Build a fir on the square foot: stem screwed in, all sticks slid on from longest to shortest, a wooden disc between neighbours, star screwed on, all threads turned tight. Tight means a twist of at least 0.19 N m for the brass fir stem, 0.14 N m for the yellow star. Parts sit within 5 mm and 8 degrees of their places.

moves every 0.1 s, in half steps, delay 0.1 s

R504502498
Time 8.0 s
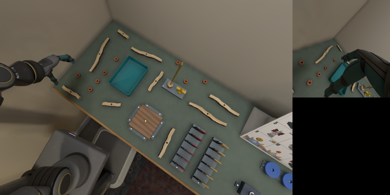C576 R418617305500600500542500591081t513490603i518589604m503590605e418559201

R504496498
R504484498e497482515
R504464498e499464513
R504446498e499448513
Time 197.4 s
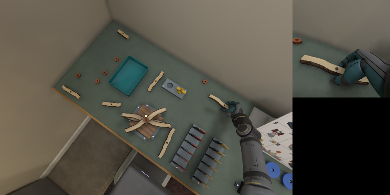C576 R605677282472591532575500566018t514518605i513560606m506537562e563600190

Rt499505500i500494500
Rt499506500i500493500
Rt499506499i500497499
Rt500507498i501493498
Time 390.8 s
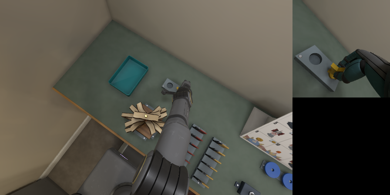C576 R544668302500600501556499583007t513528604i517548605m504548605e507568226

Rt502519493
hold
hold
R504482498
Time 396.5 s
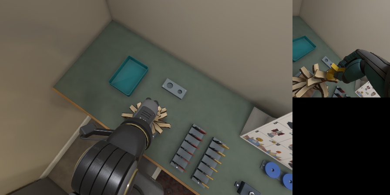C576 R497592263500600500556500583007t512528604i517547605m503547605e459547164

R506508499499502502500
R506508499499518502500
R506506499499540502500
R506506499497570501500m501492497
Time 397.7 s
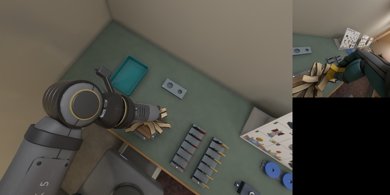C576 R498592262499600501599501484007t511528604i517546605m504548606e455547185

hold
R504506498500514500500t504520492i499489495m500492495
hold
hold
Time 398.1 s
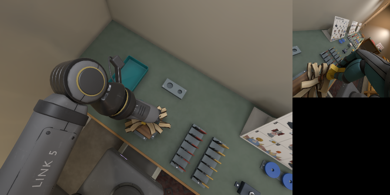C576 R498593262500600501592501460007t511528604i517546605m504548606e456548192

hold
R503492495500480500500t504515495i500492497m500494498
R503480495500456500500t501505499i500497499m500498499
R503476495500424500500t500499500i500501500m500501500
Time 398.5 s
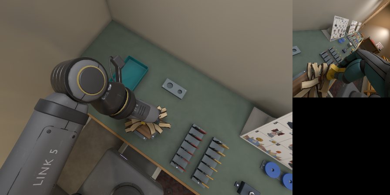C576 R498593262500600501592501461007t511528604i516546605m503548605e456548192

R502476497500396500500t499499500
R499484497500370500500t499499499i500501499m500503500
R499494497500352500500t499498499i500501499m500503500
R500498496501342498500t500495500i500507500m500507500
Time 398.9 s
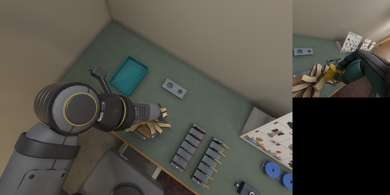C576 R498589262499600500600501508011t511525604i516549605m503549605e457546179

R502500497501338498500t501492500i501511500m500509500
R502502497501336498500t501495501i501509501
R505502496501336498500t501497500m500505500
R507504497501336498500t501500500
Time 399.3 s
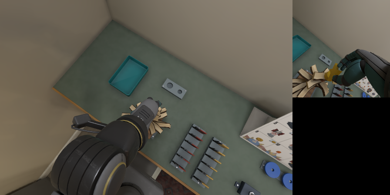C576 R497588262499600499560501580026t512519604i517558605m503557605e463546163

R508504498503336499500
R508504498503334499500
R507506500503336499500
R507510500502344501500
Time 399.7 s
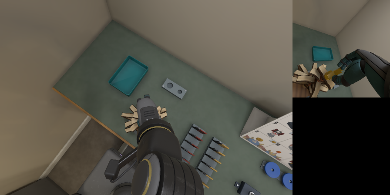C576 R497588261500600499477501597028t512519604i517559606m503559605e479544163

R507518500502356501500
R507522500502378501500
R506524499501402503500t500502501i501496500m500498501
R504518500501436503500t500505501i501494500m500496501
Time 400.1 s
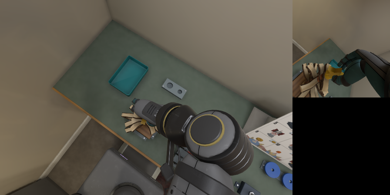C576 R497590261501600500415501553028t512519604i517559606m503559605e485541180

R504514500499466502500t500505500m500496500
Rt500506500i500494500m500494500
R504506498t500506500i500494500m500494500
Rt500505500i500494500m500495500
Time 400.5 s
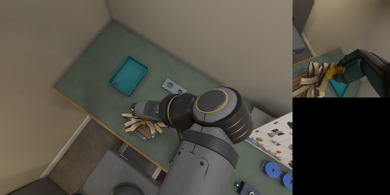C576 R497592262500600500404500528018t513524605i518553606m503555605e486542188

Rt500506500i500494500m500494500
Rt500506500i500499500m500494500
R506502499500504500500t500501500i499500499m500494500
R504502500500522500500t501509497i499492497m501498498
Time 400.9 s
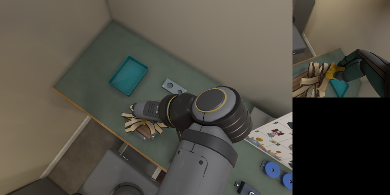C576 R497592261500600500404500528009t512528605i518550607m503549606e486542188

R504504500500544500500t502516493i499486495m501495496
R504504500500576500500t503522490i499483493m501493495
R504502500500604500500t503521491i499484494
R504502500500630500500i498486494
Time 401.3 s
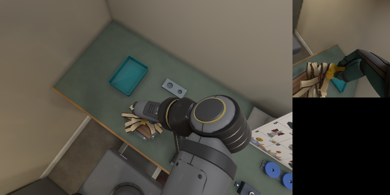C576 R497593262500600500411500545007t512529604i518548606m504550605e486542183

R506502499500648500500e457512386
R506502499502658501500
R504502500503662499500
R503502502503664499500
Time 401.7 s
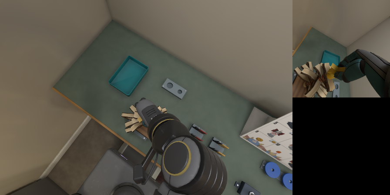C576 R497593261500600498463502593007t511529604i516548605m504550605e481543166

R503502502504666498500
R504502500504666498500
R506502502502668497500e398512570
R509502501502668497500
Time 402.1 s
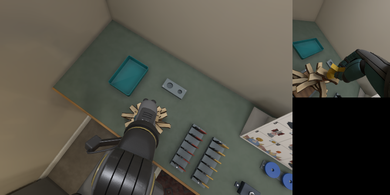C576 R497592262499600499547502588007t511529604i516548605m504550605e466546161

R510504499500666496500
R509504497499658497500e483496627
R506502494501644498500e497500627
R506502494501620498500
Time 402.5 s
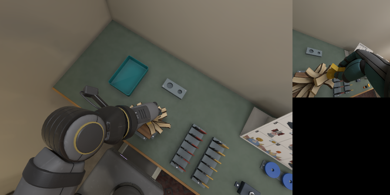C576 R497593262499600499598501521007t511529604i516548605m504549605e456547176

R503502495501594498500
R503502495500562500500
hold
hold
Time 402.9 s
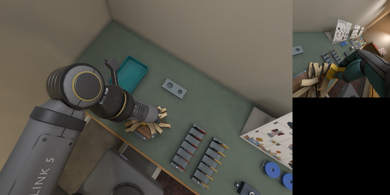C576 R498593262500600500594500465007t511529604i516548605m504549605e457547190

hold
hold
hold
R503488495500478500500t504516494i501489496m500494497
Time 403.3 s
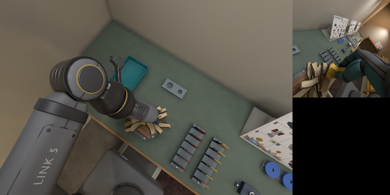C576 R498593262500600500591500459007t511529604i516548605m504549605e457547192

R502478494500454500500t501506498i501496499m500498499
R503474495500422500500t500499500i500501500m500501500
R503474495501396498500t499499500m500502500
R502486497500372500500t499498500i499501499m500503500
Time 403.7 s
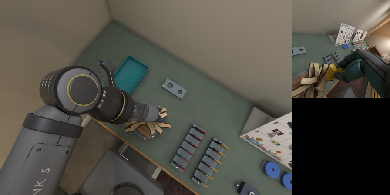C576 R498590262500600500599500483010t512527605i516550606m504549605e458546186

R502494497500354500500i499501499m500503500
R502500497500344500500t500495499i499506499m500506500
R505502496502338501500t500492500i500511500m500508501
R505502496503336499500t501493500i502509500m500507500
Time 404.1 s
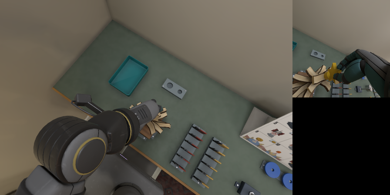C576 R497588262499600499583501556017t511524604i515553605m504554605e458546170

R507502497503336499500t501496500i502505500m500504500
R507502497503336499500
R507504500501334498500
R509506501501334498500
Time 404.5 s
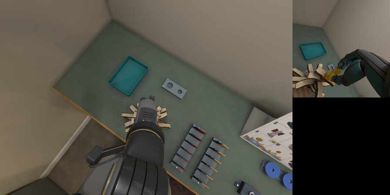C576 R497588261499600499510501599028t512519604i517560605m504560605e471545160

R509506501503336499500
R507512500502344501500
R506518502502356501500
R504524500502378501500
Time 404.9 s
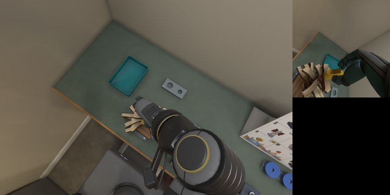C576 R497589261501600500432501573028t512519604i517560605m504560605e484542170

R504524500501404503500t500503500i500498500m500497500
R506520499501438503500t500505500i500496500m500495500
R506514499499466502500
Rt500504500i500496500m500495500
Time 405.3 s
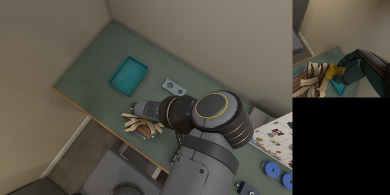C576 R497592262500600501405500532023t512522604i517558605m504556605e486542186

Rt500504500i501496500m500495500
Rm500495500
Rt500504500i500496500m500495500
Rt500504500i500496500m500495500
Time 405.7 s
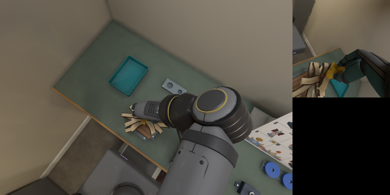C576 R497593261500600500404500528014t513526604i518553605m504551605e486542188

R503502499500504500500t500504500i500496500m499500500
R503502499500522500500t500502500i500496500m500501499
R503504499500544500500t500503499i500499500m500497499
R503504499500576500500t501510497i499494498m500493498
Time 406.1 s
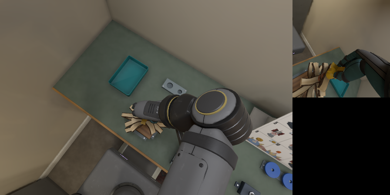C576 R497592262500600500406500533010t513528605i518550606m503551605e486542188

R504502500500602500500t502518493i499490496m500491497
R504502500500628500500t503520492i499489495m501490496
R504502500500646500500e459512386
R504502500502658501500i500489496m501490496
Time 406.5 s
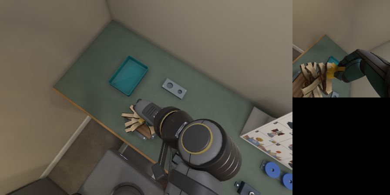C576 R497593262500600499436501577007t512530604i517549605m504550606e485542175

R504502500503664499500
R504500500503666499500
R504502500504666498500
R504502500504666498500
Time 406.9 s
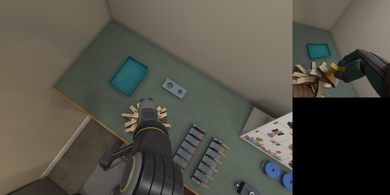C576 R497593262499600498516502599007t513530604i519549605m504550606e475544161

R506502502502666497500
R507504500502666497500e429502599
R507504500499666497500
R508504495499658497500e490492627
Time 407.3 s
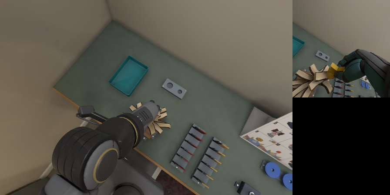C576 R497593262499600500586501551007t513530604i519549605m504550606e460546166

R506502494499644497500e509494627
R506502494501622498500
R505500496500596500500
R505502496500562500500
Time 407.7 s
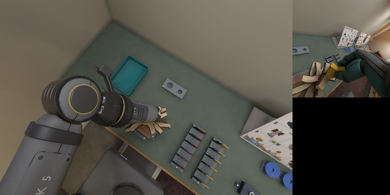C576 R497593262500600500598500478007t513530604i519548605m504549606e458546184

hold
R503502495
hold
hold
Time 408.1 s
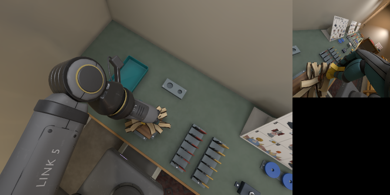C576 R497593262500600500591500459007t513529604i519548605m504549606e459546191

hold
R504488493500480500500t502510497i499495498m500495498
R504478493500456500500t500499500i500499500m500499500
R503474495500424500500i500501500m500501500e500494438
R503476495502398501500t499499500i500501500m500502500e485500419
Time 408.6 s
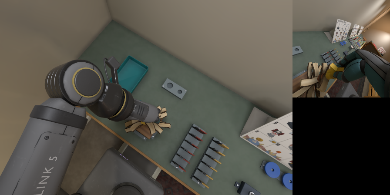C576 R498591262500600500596500471009t513528605i518549605m504549606e460545189

R502486497500372500500t500499500i500502500m500503500e479508403
R502494497500354500500t500498500i500503500m500504500
R505498496500344500500t500492500i500509500m500509500
R505500496503338499500
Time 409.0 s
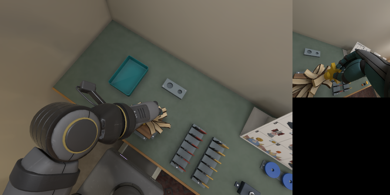C576 R497589262499600499593501537014t513526605i519552605m504553606e458546174

R505502496503338499500m500506499
R507502497503336499500i499503500
R508504498501338498500
R509504501501336498500
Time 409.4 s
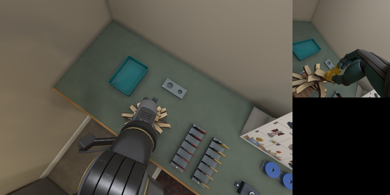C576 R497588261499600500532501595028t513519605i518559605m504560605e467546160

R509506501501336498500
R506506502503336499500e562476604
R506512502502346501500
R506520502502358501500
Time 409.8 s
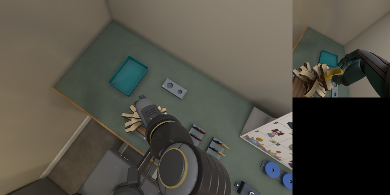C576 R497589261501600499449501586028t512519605i518560605m504560605e481543166

R507524500501380503500
R506524499501404503500t500504500i500498500m499498500
R506520499501438503500t500506500i500495500m499496500
Rt500506500m500496500
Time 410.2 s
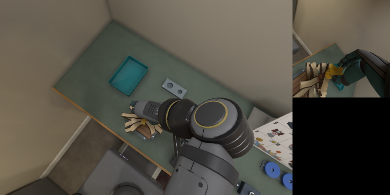C576 R497592262500600500408500540026t513521605i518559605m504559605e485541183

R504508498500486500500t500505500i500495500m500495500
Rt500505500i500495500m500495500
Rt500504500i500495500m500495500
Rt500505500i500495500m500495500
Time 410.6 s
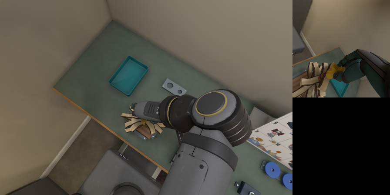C576 R497593261500600500405500531014t513527605i517553605m503553605e486542187

Rt500505500i500495500m500495500
R504502500500504500500t500500499i501500500m500495500
R504504500500522500500t500505498i500497498m500499499
R504504500500544500500t501513495i499492497m500497498
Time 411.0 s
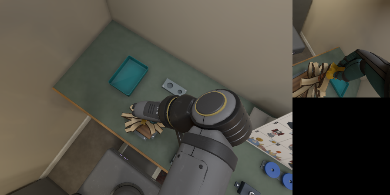C576 R497593261500600500405500531010t513528605i518551606m503550606e486542187

R504504500500576500500t502520492i499487495m500495497
R504502500500602500500t503521492m501493497
R504502500499628502500
R504502500499644502500
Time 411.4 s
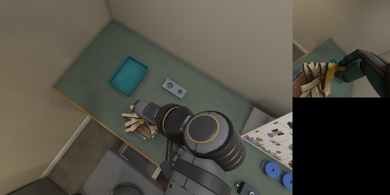C576 R497593262501600500425501566007t512530604i518549605m504551605e485541179

R504502500502656501500i499488495
R504502500503662499500
R504502500503664499500
R504502500503664499500
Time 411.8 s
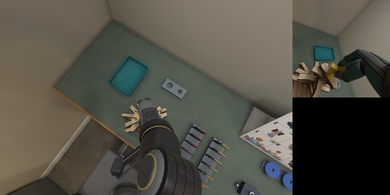C576 R497593261500600498497502600007t512530604i518549605m504551605e478544162

R506502502504664498500
R506502502502664497500e400510574
R507502500499666497500
R507504500499664497500
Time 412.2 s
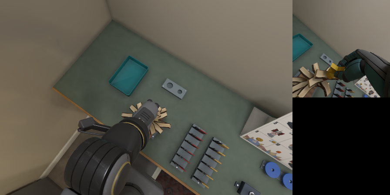C576 R497593262499600499574501568007t512530604i518549605m504551605e462547163

R507504497501656498500e485494626
R508502495502642497500t504519492m499492496
R506502494501620498500
R505502496501594498500
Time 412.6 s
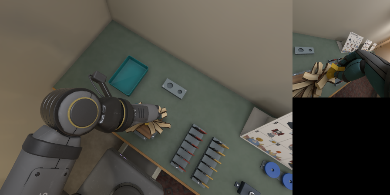C576 R497593262500600500600500493007t512530604i518549605m504550605e456546180

R505502496500562500500
hold
hold
hold
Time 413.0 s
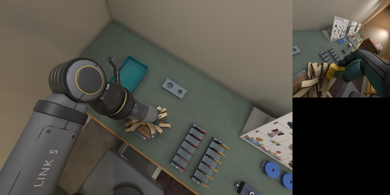C576 R498593262500600500592500460007t512530604i518549605m503550605e458546191

hold
hold
R503488495502480501500t503515495i499491497m501495498
R504478493502456501500t501505498i500497499m500498499
R504474493500422500500t500499500i500501500m500501500e504492434
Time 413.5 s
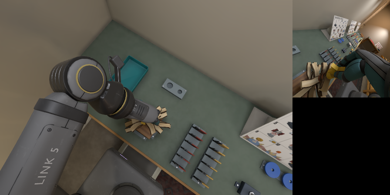C576 R497593262500600500592500460007t512530604i518549605m503550605e458546191

R503476495500396500500t499499500e494498417
R502486497500372500500t499499500i500501500m500503501
R502494497500356500500t499499499i500502499m500504500
R503498495500344500500t500494500i500506500m500506500
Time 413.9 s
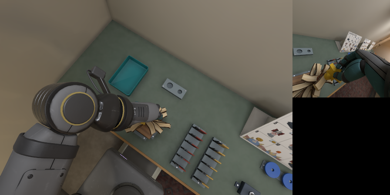C576 R497589262499600500600501507011t513527605i518550605m503551605e458546179

R505500496501338498500t500490499i500508500m500507500
R505502496503336499500t500492500
R506502499503338499500t500496500i500504500
R507504500503338499500
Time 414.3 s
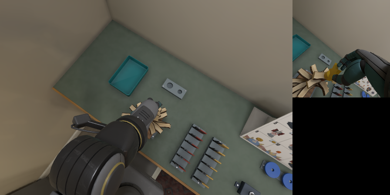C576 R497588262499600499561501579026t513520604i518557605m503558605e463546163

R507504500501338498500
R507506500501336498500m501501500
R507508500503336499500
R507514500502344501500
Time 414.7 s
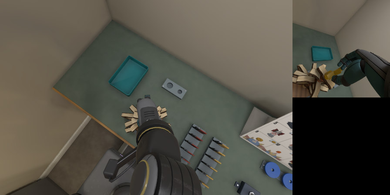C576 R497588261500600499480501598028t512519604i518559605m503559605e479544162

R507520500502358501500
R507522500502380501500
R506522502502406501500t500503500i500499500m500497500
R504518500501438503500t500505500i500496500m500495500
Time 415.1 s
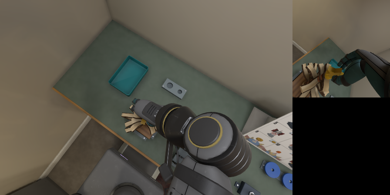C576 R497591261501600500417501555028t512519604i518559605m504560605e485541179

R503514499499466502500
R504510498t500504500m500495500
Rt500504500i500496500m500495500
Rm500495500
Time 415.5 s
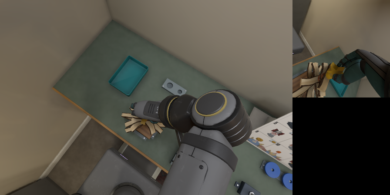C576 R497593262500600500405500531019t513523604i518555605m504555605e486542187

Rt500504500i500496500m500495500
Rt500504500i500496500m500495500
R504502500500504500500t500504500i500496500m500499500
R504502500500522500500t500502500i500496500
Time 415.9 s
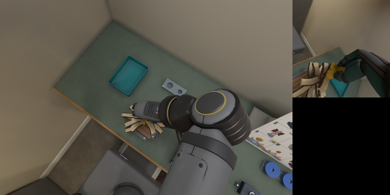C576 R497593261500600500405500531011t513527604i518551605m504550606e486542187

R504502500500544500500t500503499i500499500m500498499
R503502499500576500500t501511497i499494498m500494498
R503502499500602500500t502518493i499490495m500491496
R503502499500628500500t503519492i499489495m500490496
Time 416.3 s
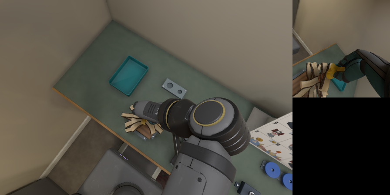C576 R497593262500600500412500548009t512529604i518550605m504550606e486541182

R504502500500644500500t503520492i499489496m500490496
R504502500502656501500
R504502500503660499500t502519493e417520433
R504502500504664498500
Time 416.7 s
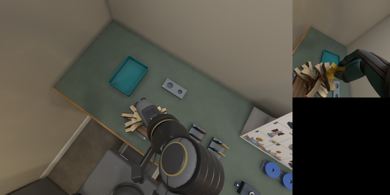C576 R497593262500600498465502594007t513530604i517549605m503549606e481543165

R504502500504664498500
R506502502504664498500
R509504501501664498500
R509504501501666498500
